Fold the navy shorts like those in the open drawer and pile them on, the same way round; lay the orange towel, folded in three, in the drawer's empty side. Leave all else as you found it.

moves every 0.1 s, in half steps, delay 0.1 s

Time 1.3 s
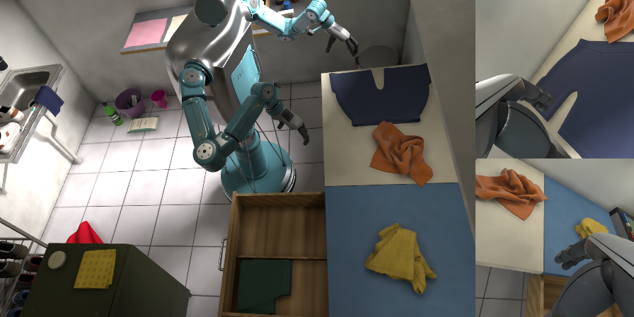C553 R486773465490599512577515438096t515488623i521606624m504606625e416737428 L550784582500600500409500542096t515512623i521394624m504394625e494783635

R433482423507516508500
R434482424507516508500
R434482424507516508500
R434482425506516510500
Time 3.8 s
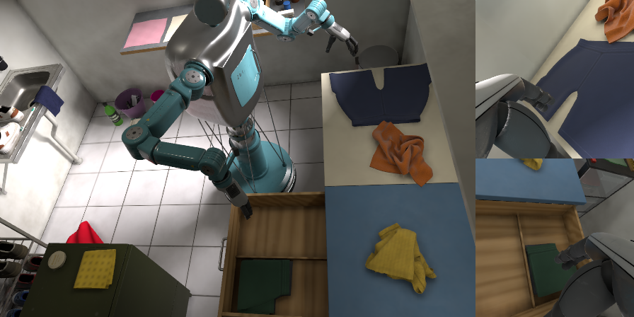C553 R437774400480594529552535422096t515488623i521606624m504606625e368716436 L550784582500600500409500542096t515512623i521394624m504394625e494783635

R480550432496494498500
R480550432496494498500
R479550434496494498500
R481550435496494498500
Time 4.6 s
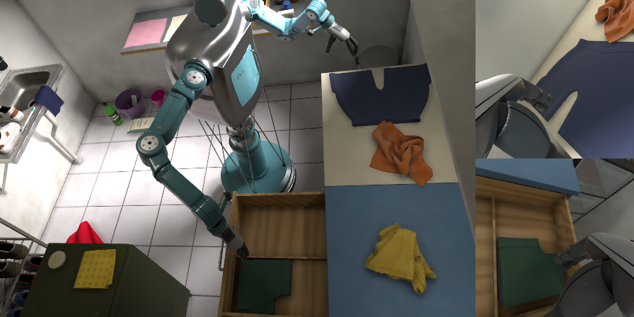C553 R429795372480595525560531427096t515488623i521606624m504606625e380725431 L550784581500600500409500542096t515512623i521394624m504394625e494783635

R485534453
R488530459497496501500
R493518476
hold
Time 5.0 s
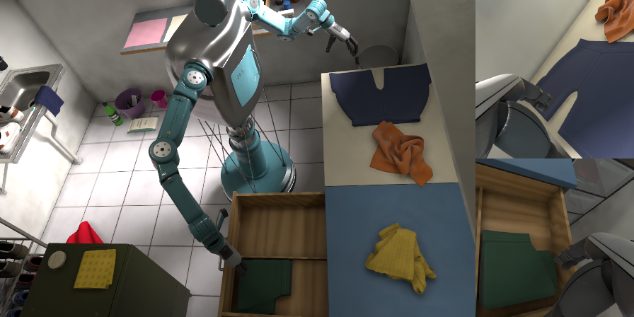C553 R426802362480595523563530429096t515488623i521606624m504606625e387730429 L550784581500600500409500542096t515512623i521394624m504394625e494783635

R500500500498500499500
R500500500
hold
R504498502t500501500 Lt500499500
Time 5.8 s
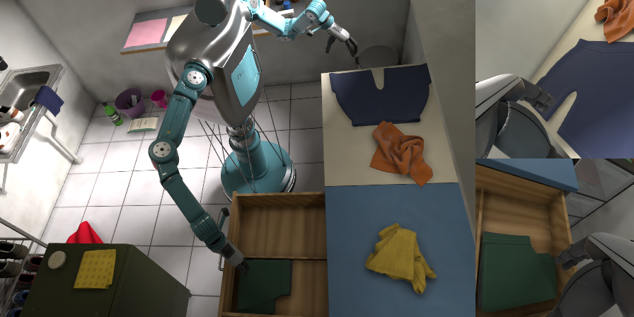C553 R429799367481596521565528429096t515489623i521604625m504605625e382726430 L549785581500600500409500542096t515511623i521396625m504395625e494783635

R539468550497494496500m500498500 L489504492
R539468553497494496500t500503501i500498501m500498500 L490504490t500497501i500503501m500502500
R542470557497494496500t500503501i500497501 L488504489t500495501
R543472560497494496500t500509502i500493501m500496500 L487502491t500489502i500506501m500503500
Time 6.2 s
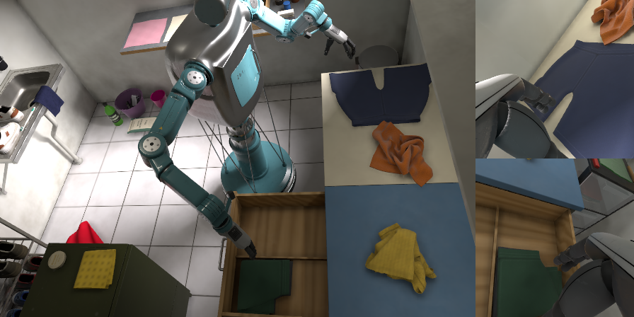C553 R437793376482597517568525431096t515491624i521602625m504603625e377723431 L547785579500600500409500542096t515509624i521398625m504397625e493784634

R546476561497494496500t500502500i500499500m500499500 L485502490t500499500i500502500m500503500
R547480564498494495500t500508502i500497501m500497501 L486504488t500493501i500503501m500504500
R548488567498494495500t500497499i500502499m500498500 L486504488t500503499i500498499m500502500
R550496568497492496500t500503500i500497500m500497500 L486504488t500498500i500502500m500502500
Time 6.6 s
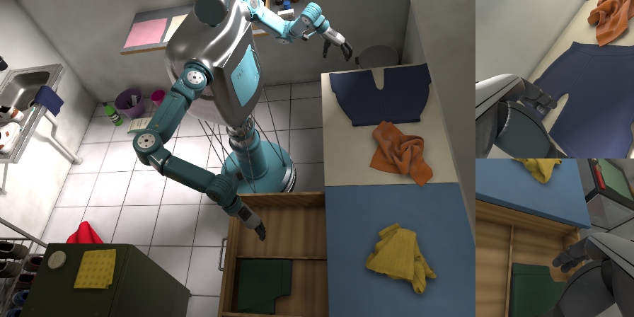C553 R448788391485598514572521434087t515498626i521599626m504600626e375720433 L544786576500600500409500542085t516501626i521402626m504401625e492785633

R550500571497492496500t500517501i500489501m500494500 L486504488t500485501i500511501m500506500
R550500571497492496500t500500499i500504498m500497500 L486504488t500499499i500497498m500505500
R551500573497494496500m500497500 L486504488t500501498i500498497m500503500
R553502574498494495500t500492498i500508497m500497500 L484504487t500502499i500491498m500502500
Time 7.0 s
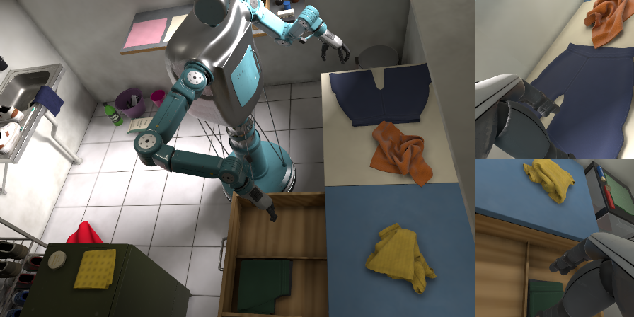C553 R459787406486599510576517437073t515504626i521590628m504595626e377722431 L541787574500600500409500542072t516495626i521410628m504406625e491786631

R553502574498492495500t500500499i500500498 L484504487t500502499i500491497m500502500
R552500576498492495500t500509501i500503499m500497500 L484504487t500498500i500497499m500504500
R552500576497492496500t501523500i500493501m500493499 L484504487i500506499
R552502576499492497500t500502500i500504499m500496500e550524488 L486504488t500493500i500504501
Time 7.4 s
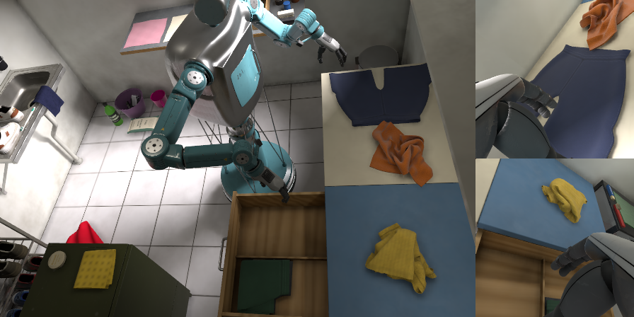C553 R470788422490599508580513441074t515504625i521594627m504592626e384727429 L537788571500600500409500542076t516497624i521402626m504409625e490787630

R554502577499492497500t500498499i500497498 L484504487t500479499i500511501m500507499
R554500577497494496500t499494499i500498498m500499500 L484504487t499497500i500502500m500504500
R552504576497494496500i500494499 L486504488i500506499
R550504575498492495500t500509500i500498501m500495500 L486504488t500499500i500499500m500503501
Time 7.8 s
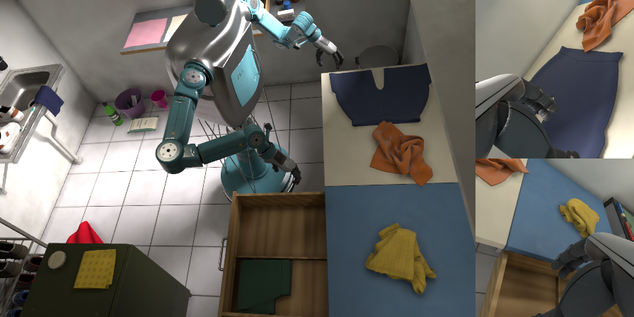C553 R482788438492599506583510445067t515507625i521590626m504588625e397733427 L534788568500600500409500542058t515486624i521411626m504414625e489788628

R550504575497492496500t501523498i500490501m500490499 L486504488t501490499i500503500m500505500
R549502574497494496500t500502500i500498499m500496500 L484504487t500499500m500503500
R549504574497494496500i500497499e573524508 L486504488t500504500i500504499
R548504571497492496500t500492500i500507499 L485502490t500505500i500501499m500501500
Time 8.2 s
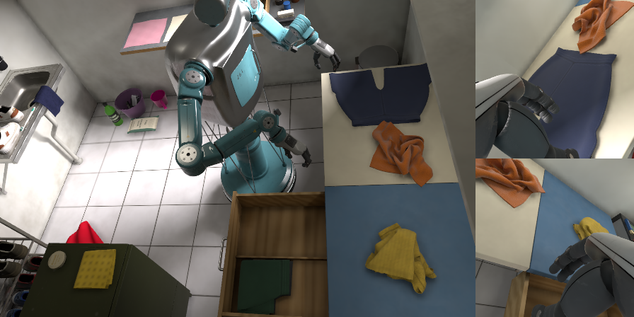C553 R492789454494600504586507449048t515519624i521584626m504581625e412740428 L531789566500600500409500542053t515484624i521414626m504418625e488789626

R547504569497492496500i500504500 L487502491i500503499
R543506567497494496500t500501500i500497500m500498500 L488504489t500499500i500505500m500502500
R542506566497494496500i500496500 L488504489t500498500i500502500m500501500
R541506563499494497500t500502500i500496500m500496500 L487504491t500490499i500505500m500503499
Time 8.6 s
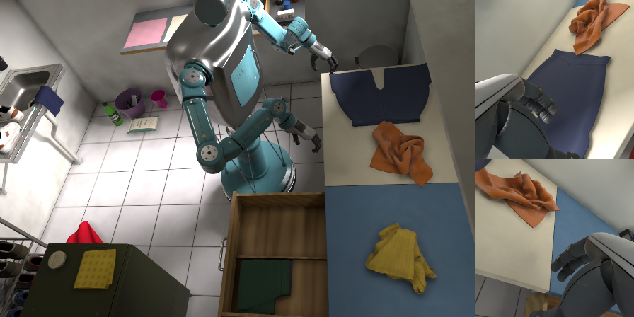C553 R502790468497600502588504453055t515513624i521585626m504581625e427745433 L528790563500600500409500542053t515487624i521418625m504419625e487790624

R538504559499494497500i500496500 L489502492t500499500i500501500m499500500
R535506558497496496500t500502500i500496500m500497500 L489502492t500492500i500507500m500503500
R534506555497496496500i500495500 L491502491t500502500i500502500m500501500
R531506548499496497500i501500500m500499500e545506527 L490502493t500495500i500503500m500502500
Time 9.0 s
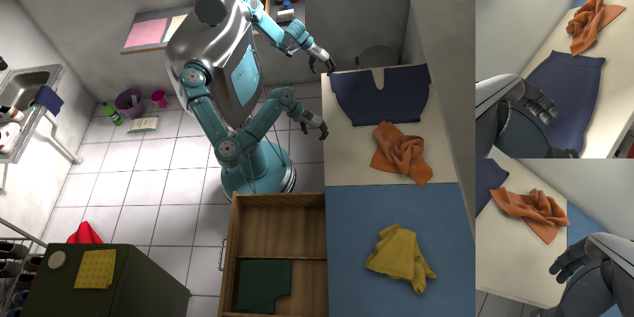C553 R511791481499600500590501456049t515515624i521581626m504578625e439749440 L526791561500600500409500542044t515481624i521423625m504421625e487790623

R519502528t500506500i500496500m500498500 Lt500503500i500499500
R506500510t500501500i500498500m499500500 L498500499
Rt500504500i500496500m500499500
Rt500498500i500499500m500501500
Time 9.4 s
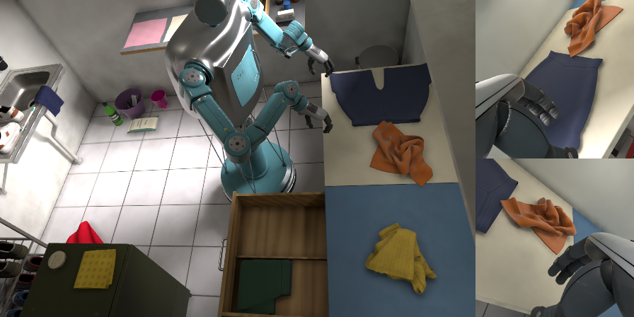C553 R514791486499600500591501458044t516518624i521578626m504577625e443749442 L525791561500600500409500542045t515482624i521423625m504422625e486791623

B501500501
Ri500501500 B505500509
B514499525
L503502499 B524499542
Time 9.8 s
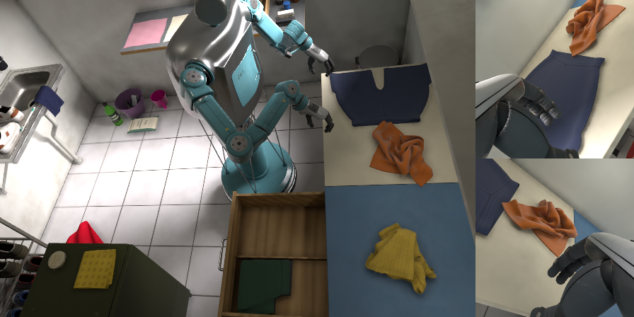C553 R518791488500600500592500461045t515517624i521577626m504577625e449749441 L526791563500600500408500538046t515483624i521422625m504422625e487791624

B531499554
B535499562
B537500564
B535500561
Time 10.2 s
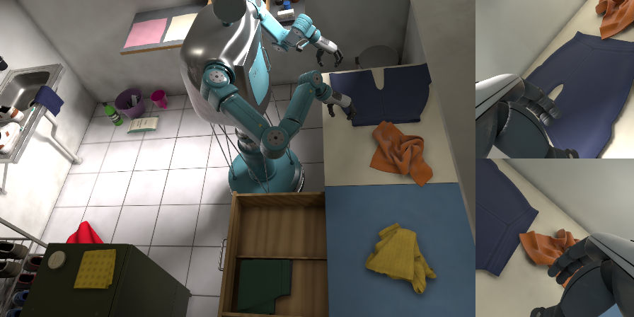C553 R544791502499600500598500478046t515517624i521577626m504577625e484749443 L539791577500600500402500521046t515483624i521422625m504422625e488791629

B529499552
B521499538
B512500521
hold
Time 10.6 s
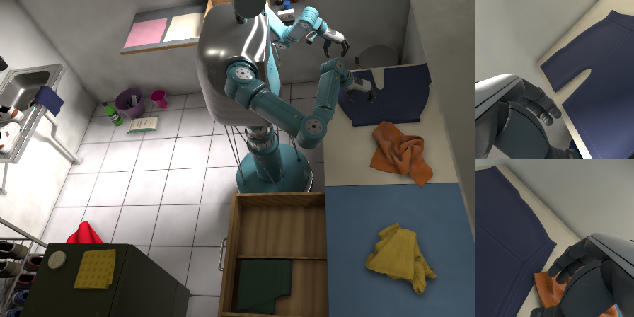C553 R560791514499600500600501490046t515517624i521577626m504577625e508749448 L546791587500600500400500509046t515483624i521422625m504422625e488791633

hold
hold
R500500500
hold
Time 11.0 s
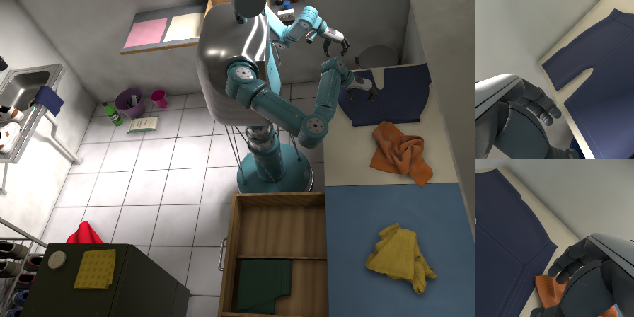C553 R559791514500600500600500490046t515517624i521577626m504577625e507749448 L545791587500600500400500509046t515483624i521422625m504422625e488791633

hold
hold
R500516500i500499500m500499500 L501516498i500501500m500501500
R501534498t500501500m500500501 L501534498t500499500i500502500m500502500
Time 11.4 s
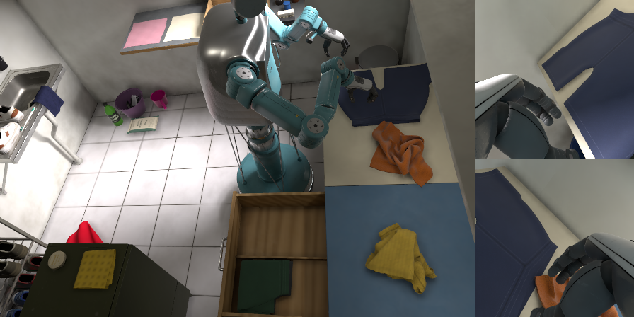C553 R560792514500600500600500490045t515517624i521577626m504577625e507750448 L545792587500600500400500509046t515483624i521423625m504423625e488791634

R499546497t500505500i500497500m500499500 L499546497t500496500i500503500m500501500
R499550497t500502500i500498500m500498500 L499552497t500498500i500502500m500501500
R498554499t500505499i500496499 L500556496t500496500i500502500m500501500
R500554500t499500500i500499500m500498500 L500556496t500491499i500506499m500504500
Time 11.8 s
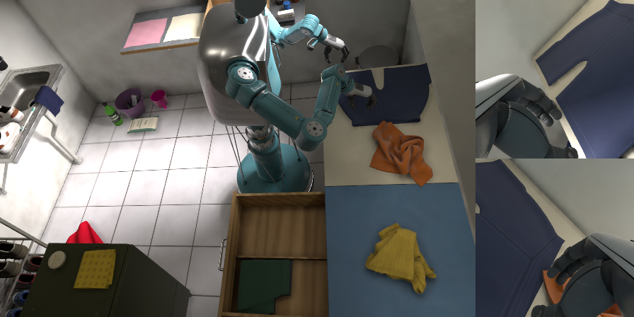C553 R560801513499600500600501490041t516519624i521575626m504576625e505753448 L545801587500600500400500509041t515481624i521425625m504424625e482792635

R500554500501498498500 L500554496t500499500i500501500m500500501
R499552497t500499500e490516501 L501552498t500495500i500504500m500502500
R499546497i500499500m500499500 L501546498t500504501i501498501
R501538498 L499540497m500501500
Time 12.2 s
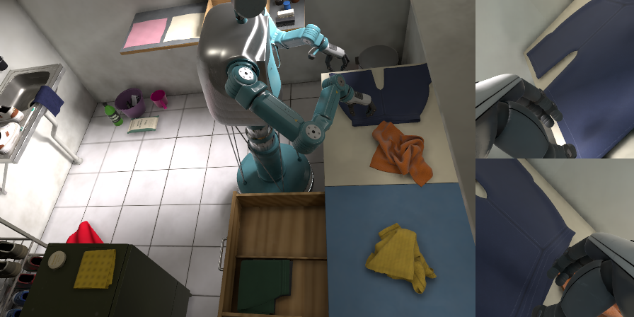C553 R560813513500600500600500491039t515520624i521574626m504574625e503758449 L545813586500600500400500509034t515476624i521429625m504426625e476793637

R500524500m500499500 L499524497
Li500499500
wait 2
R498502499 L502502501
R498506499 L502506501
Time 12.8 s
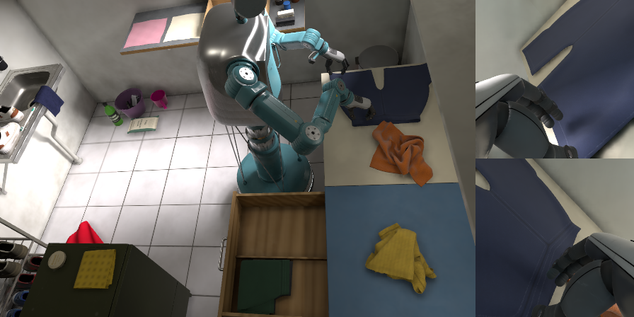C553 R560817513500600500600500491038t515520624i521573625m504573625e502760450 L545817586500600500400500509038t515479625i521427626m504426625e473793637

R500508500 L502508501
R500508500 L500508500
R500508500 L500508500
R500508500 L500508500
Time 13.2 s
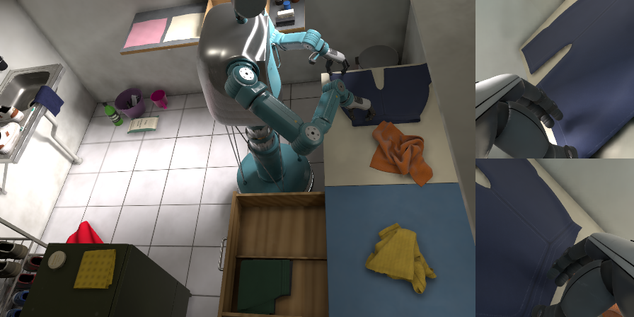C553 R560818513500600500600500491038t515520624i521573625m504573625e502761450 L546818586500600500400500509038t515479625i521427626m504426625e472793637

R500506500 L500508500
R500506500 L500506500
R500508500 L500506500
R500508500 L500508500
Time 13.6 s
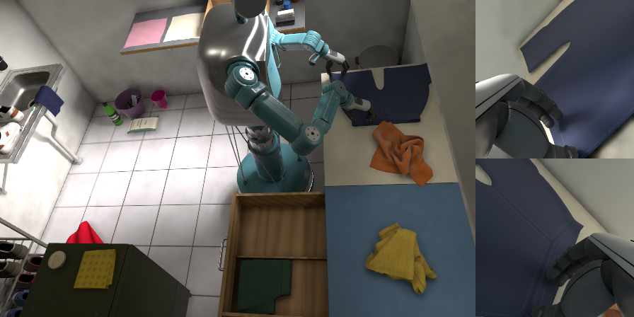C553 R559820513500600500600500491038t515520624i521573625m504573625e501761450 L546820586500600500400500509038t515479625i521427626m504426625e472793638

R500506500 L500508500
R500506500 L498506499
R500506500 L498506499
R500508500 L500508500
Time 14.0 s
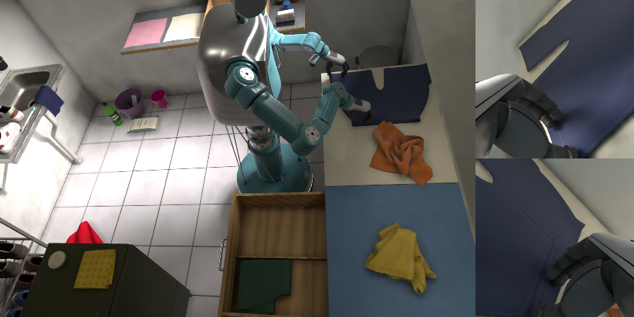C553 R559821513500600500600500491038t515520624i521573625m504573625e501762450 L546821586500600500400500509038t515480625i521427626m504426625e471793638

R500508500 L500508500
R500508500 L500506500
R500508500 L500508500
R500500500 L500500500
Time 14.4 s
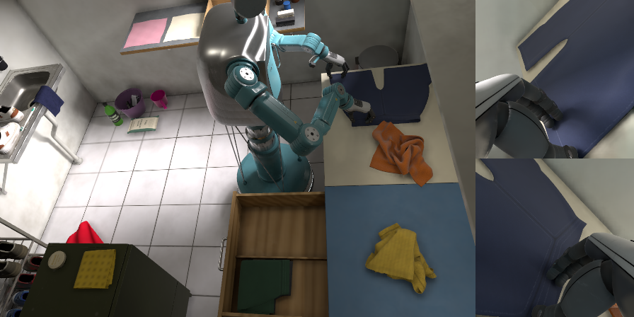C553 R560823513500600500600500491038t515520624i521573625m504573625e501762451 L546823586500600500400500509038t515480625i521427626m504427625e471793638

hold
Rt500501501i500501500
hold
Ri501501500
hold
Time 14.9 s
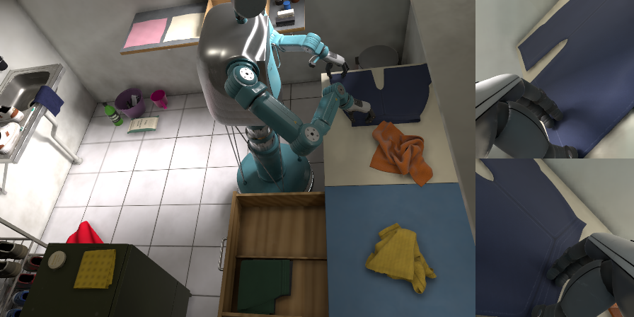C553 R560822513500600500600500491038t515521625i521573625m504573625e501762450 L545822586500600500400500509038t515480625i521427626m504427625e471794638

hold
R498502499 L500502500
R498504499 L500504500
R500506500t500500499 L500506500
Ri499500500
R500506500
R500508500 L500506500499500502500t500498500i500501500m500501500
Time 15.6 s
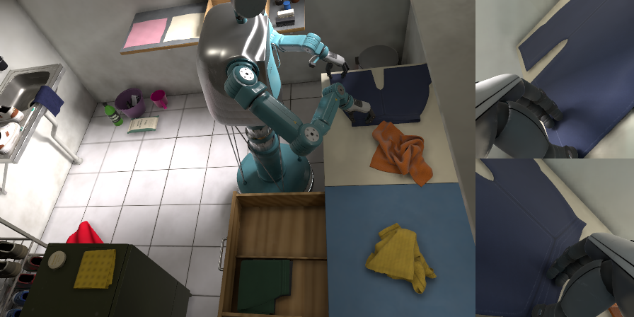C553 R559823513500600500600500491038t515520624i521573625m504573625e501763451 L546823586501600500400501509038t515480625i521427625m504427625e470794638

Rt500504500i500498500m500499500 Lt500496500i500502500
Rt501513498i500492499m500496499 Lt500491498i500505499m500502499
Rt502521495i500487497m500493498 Lt501488497i500508498m500504499
Rt502521494i499486496m500492498 Lt501492498i500506499
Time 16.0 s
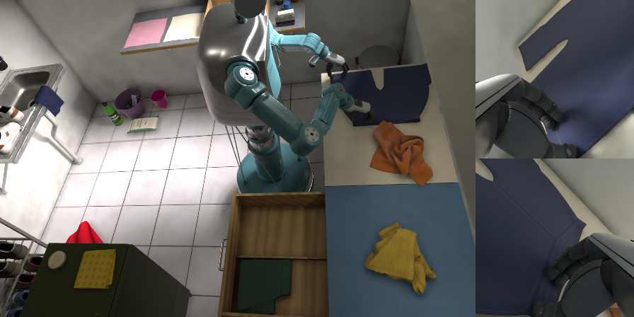C553 R560823513501600500600499491028t515527623i521570625m504571624e501763451 L546823586500600500400500509030t515474624i521429625m504428625e470793638

Rt501516495i499488497m500493499 L499506502t501490498i499507499m500504500
Rt500505499i500494499m500497500 Lt500491498i499507499m500504500
R498504499t499497502i500499501m500500501 L497506501t500493499
R498506499t499495502i500500501 Lt500499500i500503500
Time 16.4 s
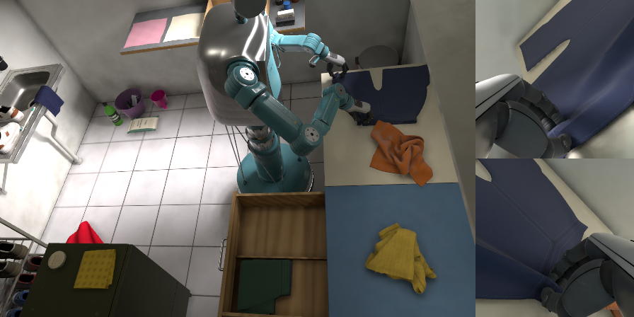C553 R560823513500600500600500491005t517541620i521560623m504563623e501763451 L546823586500600499400500509013t516463621i521437624m504434624e470793638

Rt499494502i500501501m500500501 Lt500503502i500500501
R500508500t499495502i500502501 L499508502t499504502m500500501
Rt499495502m500501501 Lt499504501i500499500
Rt499494502i500505501m500503501 Lt499506501i500497501m500498501
R498508499t499491502i501507502m500505502 Lt500508501i501495501
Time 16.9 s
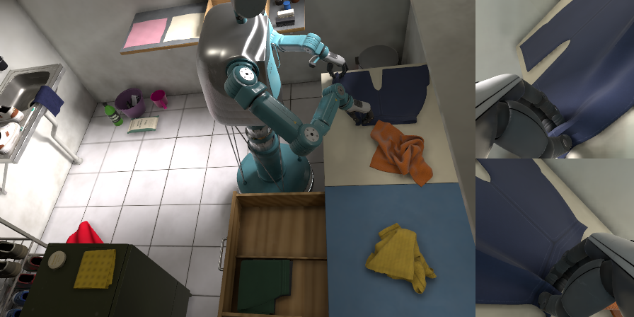C553 R560823513501600500600499491011t516536622i520560623m504563623e500763451 L546823586501600499400501509014t516465623i521438624m504435624e470793638

R498506499t499491502 L499506502m500497501
Rt499491502i501506502m500504502 Lt500507501i501495501
Ri500504501m500501501 L500508500t500503501m500498501
Ri500503501m500501501 Lt500499500i500499500
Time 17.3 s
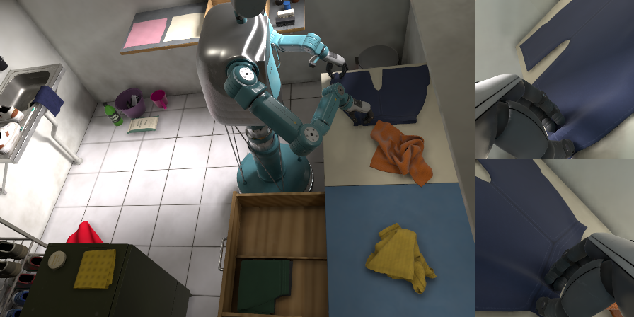C553 R559823513501600500600499491023t515528624i521566625m504566625e501763451 L546823586501600499400501509023t515473624i521435625m504434625e470793638

L500506500t500492499i499503500m500501500
R500506500t500497501 Lt501486496i499507498m500503499
Lt501485496i499509498m500504499
Rt501504500i500498500m500499500 Lt502482493i500512496m500506498
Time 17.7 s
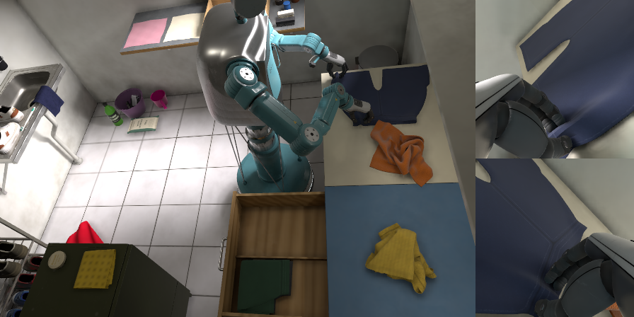C553 R560822513500600500600500491024t515527624i521566625m504566625e501763451 L546823586500600500400500509012t516463622i521438624m504436624e470794638

R498508499t501514497i500491498m500495499 Lt501487496m500505499
Rt502523492i499486495m500492497 L498506499t501492497
R499506497t502520493i499487496 Lt500495499i500506499
Rt501508497i500494498m500497499 Lt499498500i500504499m500502500
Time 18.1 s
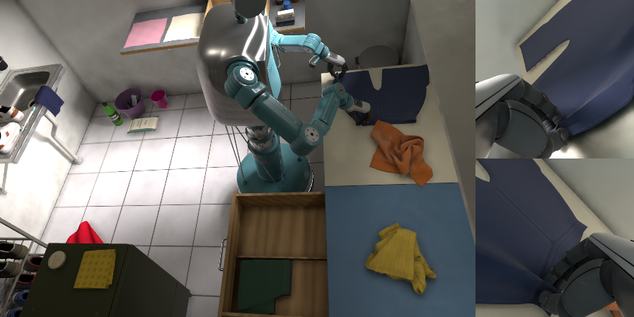C553 R559823513500600500600500491003t516541621i521558623m504560623e500763451 L546823586500600500400500509002t517457620i521441623m504438623e470794638

R500504500t500502500i500497500m500500501 L497508501t499502501i500502500m500501501
R500506500t500500501i500499500 Lt499503501i500501500
R500508500t500498501 L497506501t499504502i500500501m500500501
Rt500498501i500500501m500500501 Lt499504502i500499501
